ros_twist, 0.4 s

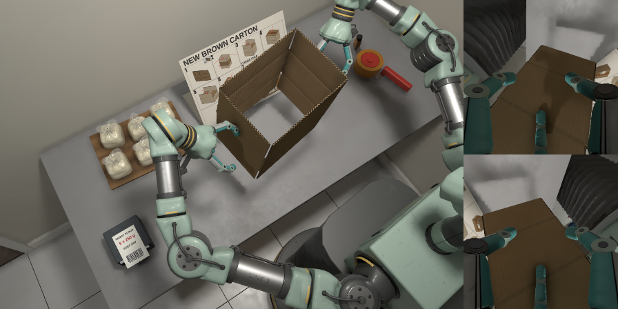R 554 -184 337, -33 53 -78, -75 35 56, 89, tips 0 -52 147, 45 26 147, -45 26 147. L 516 211 340, -23 -56 -79, 68 49 -55, 89, tips 0 52 147, 45 -26 146, -46 -26 147. Base. Camera 176 446 1252, 32 -24 -92, -60 -80 0

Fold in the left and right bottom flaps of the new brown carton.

right_twist: {linear: {x: 0.000, y: 0.001, z: 0.000}, angular: {x: 0.00, y: 0.00, z: 0.00}}
right_gripper: {position: 0.101}
right_thumb: {thumb_x: 0.000, thumb_y: 0.000, thumb_z: 0.000}
right_index: {index_x: 0.000, index_y: 0.000, index_z: 0.000}
right_middle: {middle_x: 0.000, middle_y: 0.000, middle_z: 0.000}
left_twist: {linear: {x: 0.000, y: 0.001, z: 0.000}, angular: {x: 0.00, y: 0.00, z: 0.00}}
left_gripper: {position: 0.101}
left_thumb: {thumb_x: 0.000, thumb_y: 0.000, thumb_z: 0.000}
left_index: {index_x: 0.000, index_y: 0.000, index_z: 0.000}
left_middle: {middle_x: 0.000, middle_y: 0.000, middle_z: 0.000}
cmd_vel: {linear: {x: 0.001, y: -0.008}, angular: {z: -0.001}}
